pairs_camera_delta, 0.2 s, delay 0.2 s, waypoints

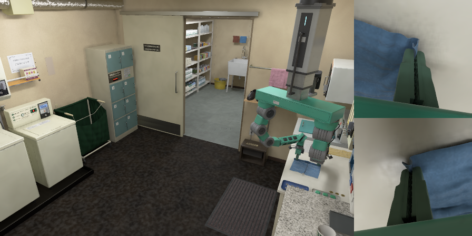R 1315 445 2321, 1 91 40, -51 35 -78, 2. L 1157 407 2408, 0 92 40, 51 -35 78, 2. Base. Camera 1359, 0 -91 -40

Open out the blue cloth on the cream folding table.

R: position x=+4 y=-3 z=+5 rotation rx=+0.0 ry=+0.0 rz=-0.1 grip=+34 | L: position x=+3 y=-4 z=+5 rotation rx=+0.0 ry=-0.1 rz=+0.0 grip=+34 | base forward=+0 left=+0 turn_left=+0.0
